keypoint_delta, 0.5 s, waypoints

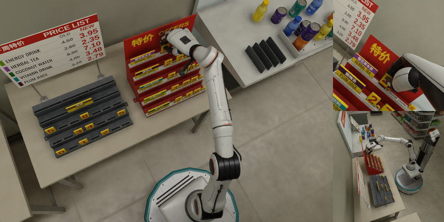R 107 1073 727, -23 93 30, -56 -38 73, 0, tips 25 76 170, 31 97 181, 6 91 183, -13 47 96, -28 47 89. Base. Camera 1353, 9 93 36, 100 -9 0

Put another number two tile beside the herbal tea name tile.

R504509506492498496492498495t497505497i500494499m500494498r499500500l501500500 B500500500
